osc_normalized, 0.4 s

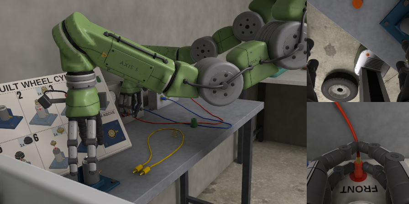R 639 -268 59, 5 2 -100, 35 93 3, 0, tips 19 -4 146, 18 5 147, -18 13 146, -18 -12 146. L 532 379 170, 0 0 -100, 28 -96 0, 126, tips 18 74 147, 18 -74 147, -18 -74 147, -18 74 147. Base. Camera 236 976 453, 23 -94 -26, -97 -23 -4

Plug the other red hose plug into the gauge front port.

[-0.046, 0.021, -0.014, 0.001, -0.004, 0.005, 1.00, 0.000, -0.213, 0.083, 0.000, 0.261, 0.131, 0.000, 0.217, 0.117, 0.000, -0.218, 0.116, 0.008, -0.003, -0.003, -0.003, -0.001, 0.000, -1.00, 0.000, 0.000, 0.000, 0.000, 0.000, 0.000, 0.000, 0.000, 0.000, 0.000, 0.000, 0.000, 0.001, -0.001, 0.000]
